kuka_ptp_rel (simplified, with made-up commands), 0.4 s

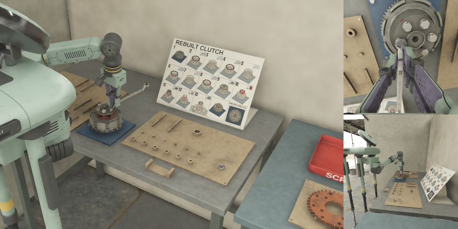R joints -76 108 60 124 65 104 126, 577 66 123, 9 9 -99, 2 100 9, 10. Torso joints 584. Base. Camera -301 -855 856, 68 50 -53, 61 -79 3

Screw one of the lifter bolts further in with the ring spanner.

PTP_REL {A1 0.54, A2 -0.87, A3 -1.61, A4 -0.61, A5 -0.66, A6 0.41, A7 15.13}
GRIP(0.0)
